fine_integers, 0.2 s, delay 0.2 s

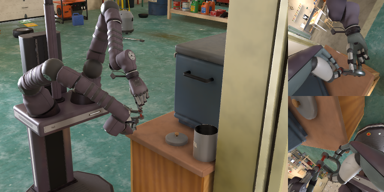R 486 130 96, -59 78 20, -2 24 -97, 49, tips 13 10 140, 24 72 141, 7 74 140, -9 36 58, -23 36 52. L 518 150 146, 0 24 -97, -93 36 9, 0, tips 14 -34 139, 15 -50 140, 7 -35 70, -8 -34 61, -22 -34 55. Camera 1811 -983 912, -69 62 -38, 67 74 0
48583,13006,9587,-12788,-5244,4375,4867,1343,960,13983,2372,7222,14070,663,7431,14040,-925,3647,5780,-2306,3559,5201,51810,14983,14587,-16737,24796,3035,0,1443,-3356,13910,1473,-4955,14006,699,-3549,7029,-850,-3386,6103,-2221,-3355,5517

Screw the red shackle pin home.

48607,13009,9666,-12789,-5264,4361,3385,1806,4770,13079,2170,5146,13425,546,5308,13312,-923,3652,5776,-2307,3566,5203,51855,15005,14489,-11081,28215,3497,0,1618,-4661,13507,1714,-3601,13423,699,-3649,6629,-950,-3486,5803,-2221,-3455,5218
